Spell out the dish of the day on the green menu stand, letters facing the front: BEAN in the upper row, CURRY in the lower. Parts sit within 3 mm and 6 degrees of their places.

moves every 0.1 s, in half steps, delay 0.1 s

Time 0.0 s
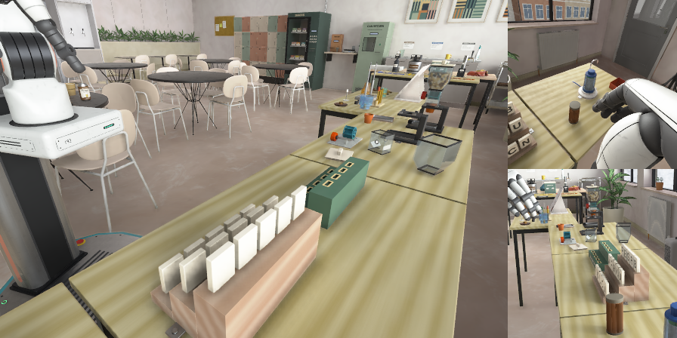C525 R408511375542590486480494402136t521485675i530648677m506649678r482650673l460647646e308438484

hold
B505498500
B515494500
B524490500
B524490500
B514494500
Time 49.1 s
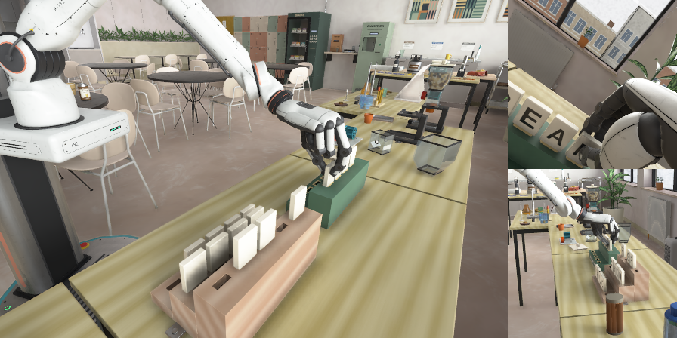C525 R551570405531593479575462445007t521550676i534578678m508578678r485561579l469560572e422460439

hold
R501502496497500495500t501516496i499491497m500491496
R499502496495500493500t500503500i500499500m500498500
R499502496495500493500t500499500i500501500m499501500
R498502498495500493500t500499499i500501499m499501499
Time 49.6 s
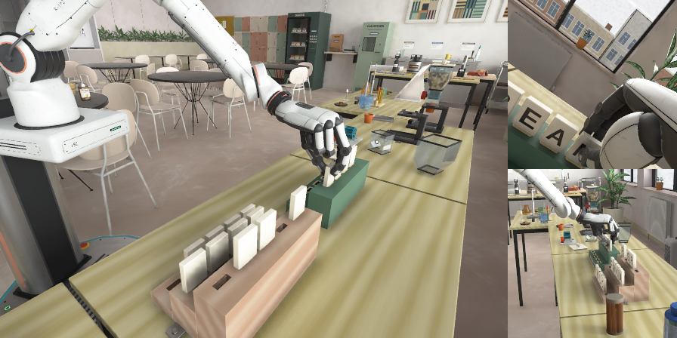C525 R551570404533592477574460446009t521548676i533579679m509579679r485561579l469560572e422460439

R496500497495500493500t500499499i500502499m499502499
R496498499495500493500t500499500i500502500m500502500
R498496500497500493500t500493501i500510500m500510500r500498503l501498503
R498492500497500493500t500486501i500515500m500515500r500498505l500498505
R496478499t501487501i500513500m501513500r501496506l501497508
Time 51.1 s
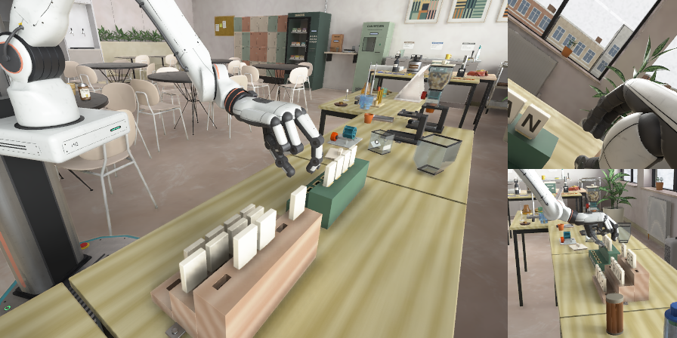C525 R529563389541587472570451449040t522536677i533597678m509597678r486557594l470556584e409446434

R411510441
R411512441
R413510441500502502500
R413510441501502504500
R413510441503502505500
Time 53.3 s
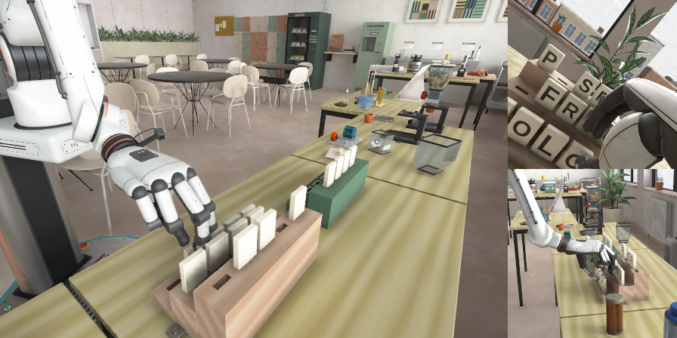C525 R475580348535590473572456447040t522536677i533597678m509597678r486557594l470555584e393444408

hold
hold
R500512500t500505500i500495500m500495500
R500526500
R500528502t500504500i500495500m500494500
R500520502t500504500i500495500m500494500
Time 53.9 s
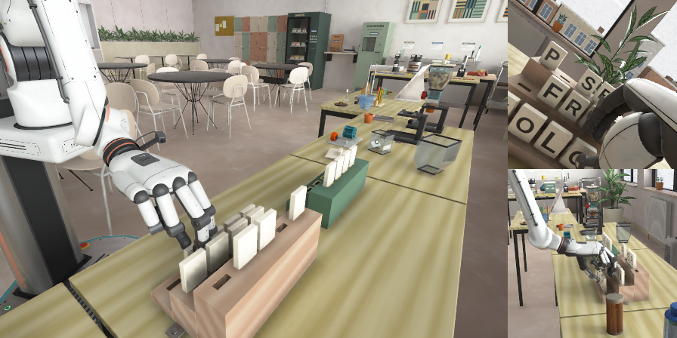C525 R475584348535590473572456447032t522539677i533593678m509593678r486557594l470555584e395446406

R498512500t500504500i500495500m500494500
R498506500t500504500i500494500m500494500
R500502500t499504500i500494500m500494500
Rt499504500i500494500m500494500
R500496500t500504500i500494500m500494500
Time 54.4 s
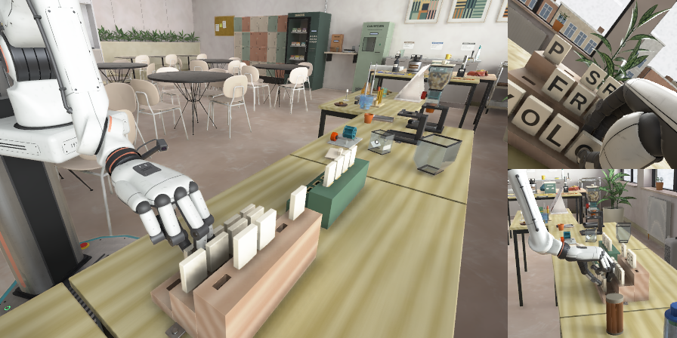C525 R475587348535590473572456447018t522545677i534585678m509583678r486557594l470555584e397449404

R500496500t500505500i500494500m500494500
R500498500t500500499m500500499
Rt501511497i499495498m499495497r500500498l500501499
Rt502522493i498491496m499490495r500500496l501501497
R500498500t503530489i497488494m499486493r500500496l501501496
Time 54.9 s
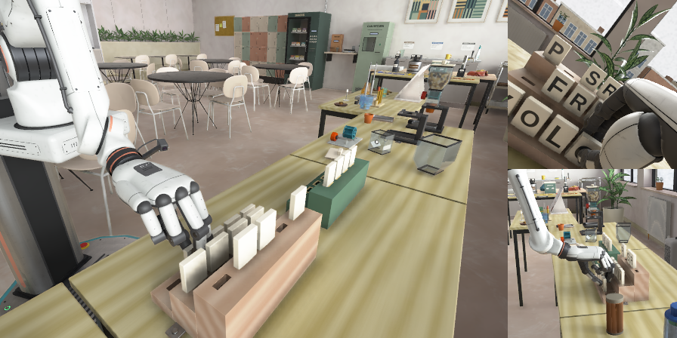C525 R476587348535590473572456447011t521547677i534578679m509579678r486557593l470555584e397449404

Rr500500496l501501496
Ri497487495m499486493r500500496l501501496
Rr500500496l500501497
Rr500501496l500501497
R500492500r500501496l500501497
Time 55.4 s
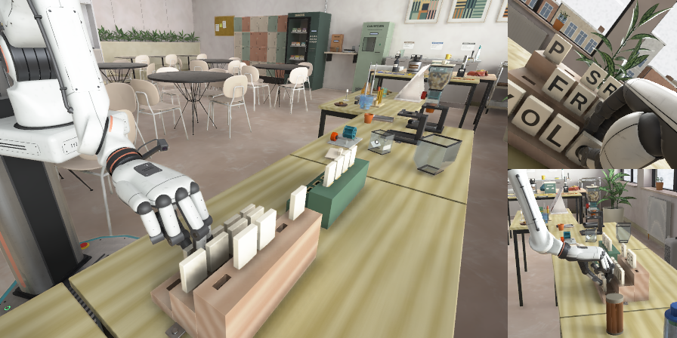C525 R476587348535590474572456446008t521549676i533578678m510578678r486557586l470557578e397449404

R500474500
R500452498r499501496l500501497
R500434498500500498500
R503426505500500498500
R514432518t503528490m498487494r500502499
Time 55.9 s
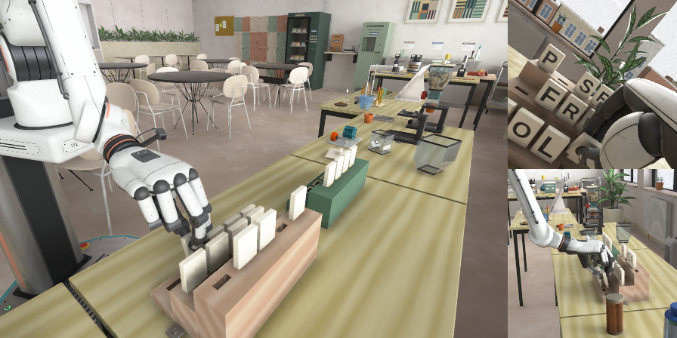C525 R476579347535590474572456446006t521550676i533577678m510577677r486559581l469559573e392443409

R527448536500500498500
R546468559
R560482575499500496500
R565494582499500496500
R567500584499500494500
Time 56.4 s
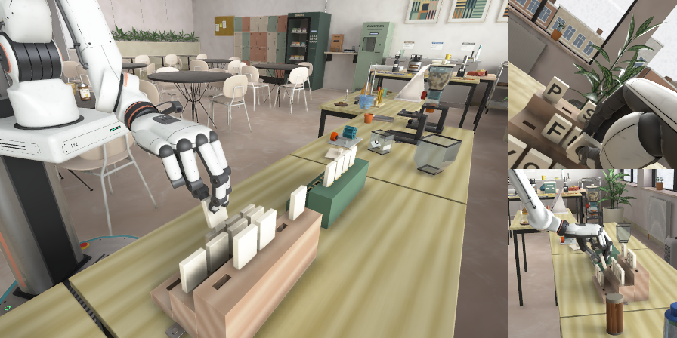C525 R486567359537589473571454446006t521550676i533577678m509577677r486560580l469559573e390437420

R569500584499500494500
R567502586499500494500
R567500586501498494500
R565500584501498494500
R567498584503500494500
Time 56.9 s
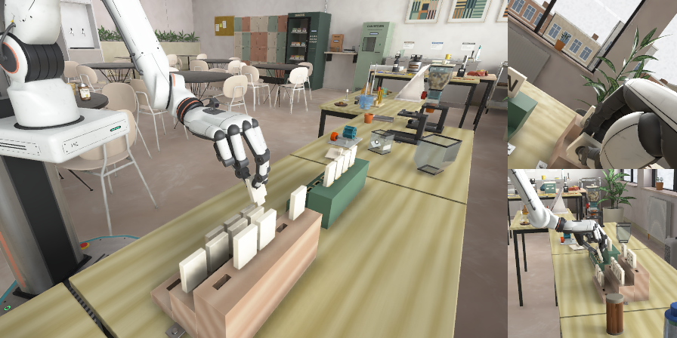C525 R505567383541587473568451446006t521550676i533577678m509577677r486560580l469559573e401441430

R567502584503500496500
R567500582503498496500
R567500582503498496500
R567498584505500497500
R565498582
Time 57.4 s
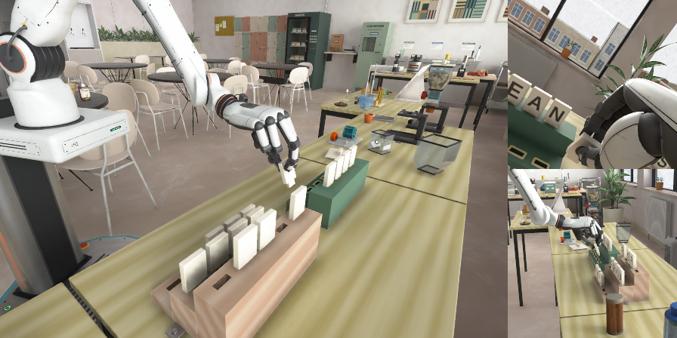C525 R524568406544586475567449445006t521550676i533577678m509577677r486560580l469559573e410447441

R567498584504498499500
R567500584504498499500
R567500582504498499500
R569500583
R567500582504500499500
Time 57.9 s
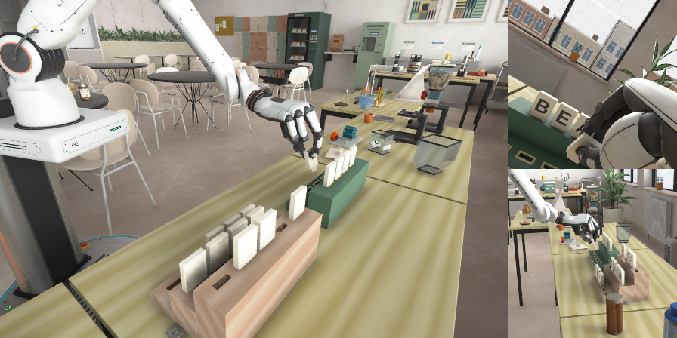C525 R544569429545587478566451443006t521550676i533577678m509577677r486560580l469559573e419455452

R565502582
R557508571
R545514555500498498500
R528522532
R512524514
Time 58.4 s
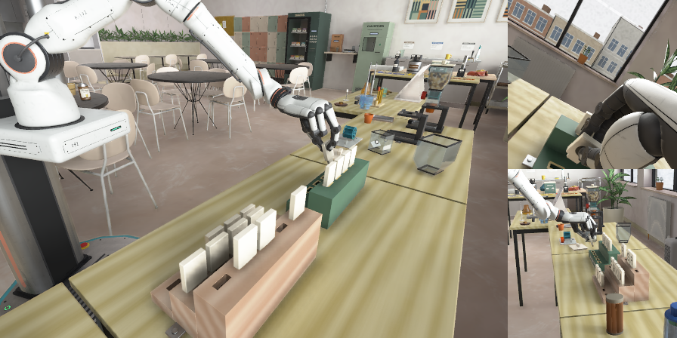C525 R559571449544587479566453442006t521550676i533577678m509577677r486560580l469559573e427469462

R502514500
R498502498
Ri498488496m499488495r499501499
hold
hold
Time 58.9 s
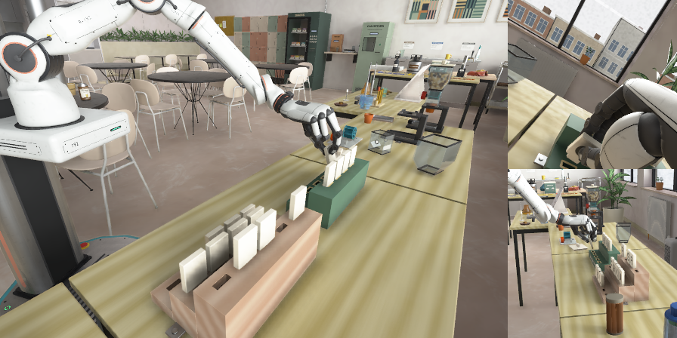C525 R562576452545587480566452443006t521550676i533578678m509577678r486560580l469559573e429472463

hold
R497496495
hold
hold
hold
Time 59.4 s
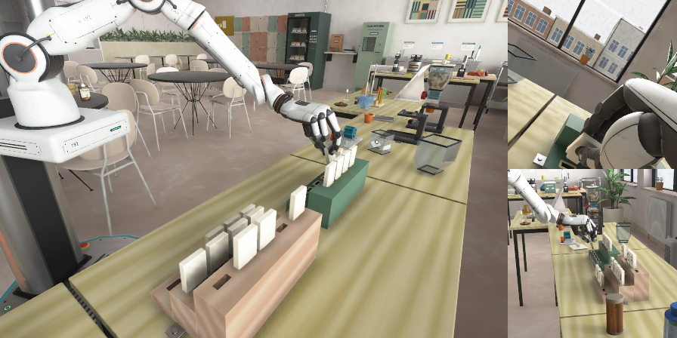C525 R562575452545587480567452443006t521549676i533577678m509577678r485561580l469559573e429472462

R492508501493500491500
R488520502488500482500
R489524505492500485500
R496516499497500493500
R496510497
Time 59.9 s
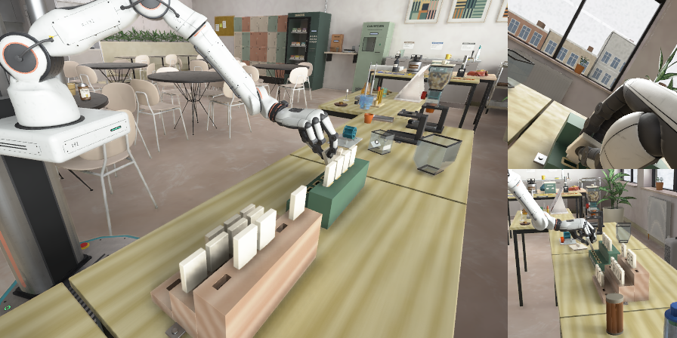C525 R561579452552581475562444446006t521549676i533577678m509577678r485561580l469559573e430476464

R494506497
R494502497499498504500
R497500495503498510500
R505496491507500521500
R516496490508498529500
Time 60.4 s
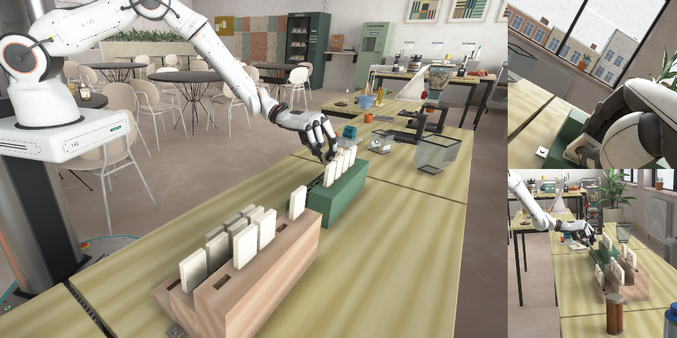C525 R561581452548584476565447446006t521550676i533577678m509577678r485561580l469559573e430476464

R523498491508496527500
R523502493505498523500
R519508495498498512500
R512510498492498503500
R506506499
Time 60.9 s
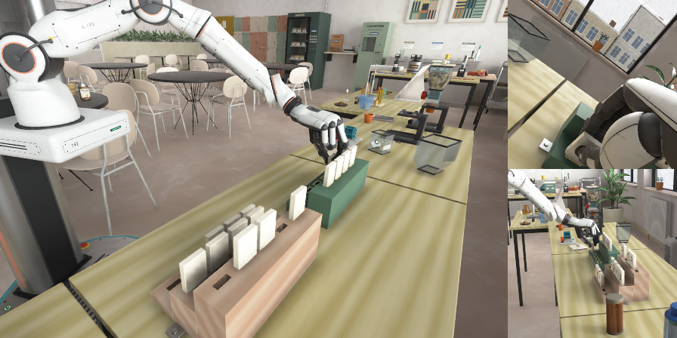C525 R566583450531593479575463445007t521550676i533578679m509578679r485561580l469559573e432479461

hold
hold
hold
R499500496499500496500t501514496i499493497m499493496
R499500496497500493500t500499500i500499500m500499500
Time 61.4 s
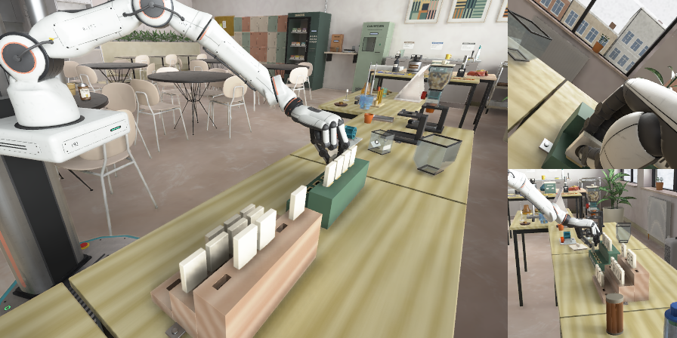C525 R566583450530593478575462446007t521550676i534579679m509578679r485561580l469559573e433481462

R500500498495500491500i500501500m500501500
R498500498t500499500i499501500m500501500
R496500497497500493500t500499500i499502500m500502500
R496498499495500493500t500498500i500502500m500502500
R496498499495500493500t500492500i500508499m500512499r500500504l501498503
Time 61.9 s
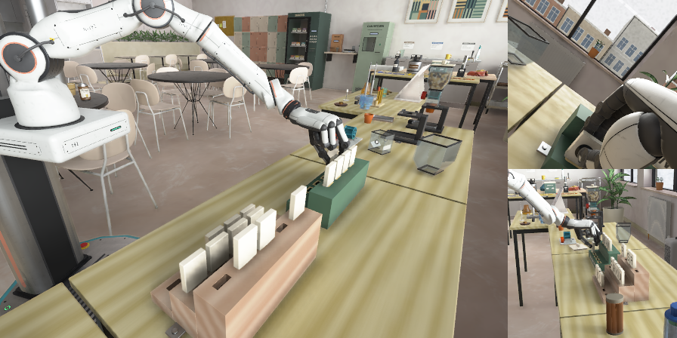C525 R566584450535590475573456448014t521547676i533582679m509581679r485561580l469559573e433481462

R496492499497500493500t500485500i500514499m500515499r500499506l501496505
R494476501i500513499m500513499r501495507l501498507
R491456505t500494501r500498507l500499505
R483446504t500501500r500501505
R470446496t500503500r500501505l501500502
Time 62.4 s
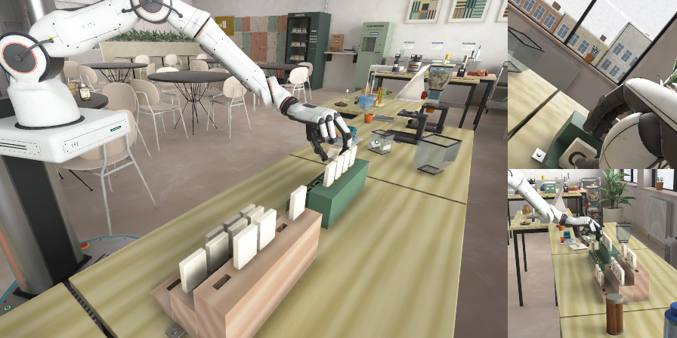C525 R565577451539588473572453449043t521533677i533597678m509598678r486557589l469556580e431478463

R458456472m499500500r500500503l501500502
R449468446l501500503
R442482425498502500500r500499501
R438490412r500499501
R436494408l500500501
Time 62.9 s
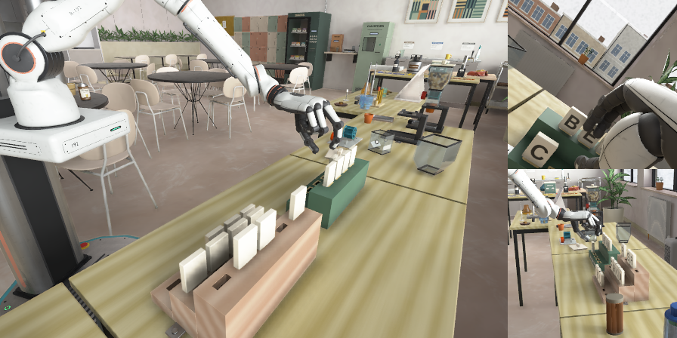C525 R553568439539588472571452449041t521535676i533597678m509598678r486557593l470556584e424463458

R437494406498500498500
R438496408
R438496408498502498500
R438494408
R436494408
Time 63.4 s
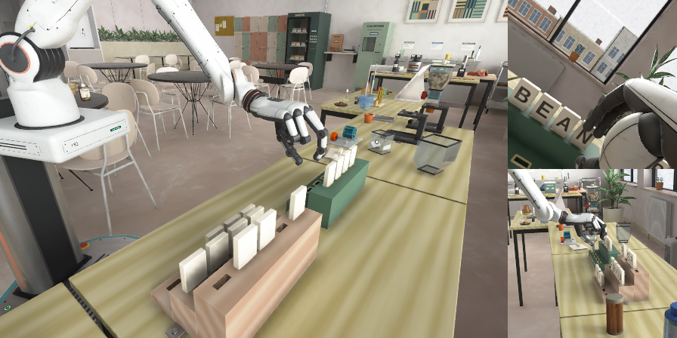C525 R536567414541586471570449450041t521535676i533597678m509598678r486557594l469556585e416452446

R438494410
R438494410498502500500
R440494411
R440494411500502500500
R440494411502502502500
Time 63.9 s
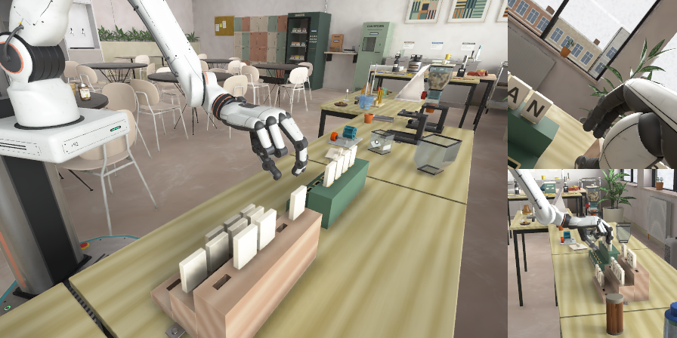C525 R520566389542586470570449450041t521535676i533597678m509598678r486557594l469556585e408445435

R438494410
R440492411502502502500
R440494411
R442492411502502502500
R440494411
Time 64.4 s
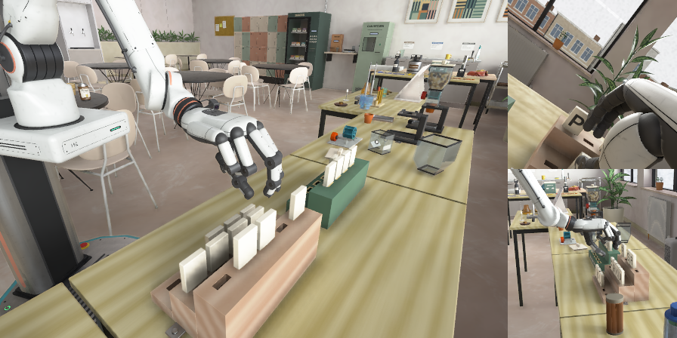C525 R503565364540587471570451448041t521535676i533597678m509598678r486557594l469556585e399441423

R438494410502500502500
R438494410501500504500
R440494411
R443498415
R448504426500502500500
